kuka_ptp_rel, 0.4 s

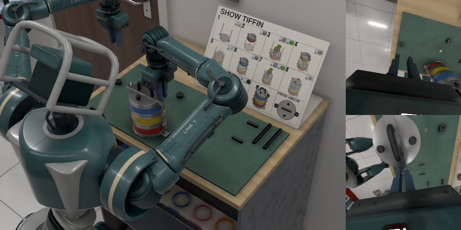R joints 117 16 -94 96 -64 91 -10, 392 -3 185, 0 -1 -100, 100 -1 0, 10. L joints 131 43 -125 79 -62 91 27, 512 307 199, 1 0 -100, -1 -100 0, 21. Torso joints 359. Base. Camera -457 -809 1177, 55 49 -68, 63 -77 -6

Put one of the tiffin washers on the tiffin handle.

R: PTP_REL {A1 -0.65, A2 0.42, A3 -0.21, A4 0.97, A5 -0.59, A6 -1.02, A7 0.40}
R: GRIP(0.0)
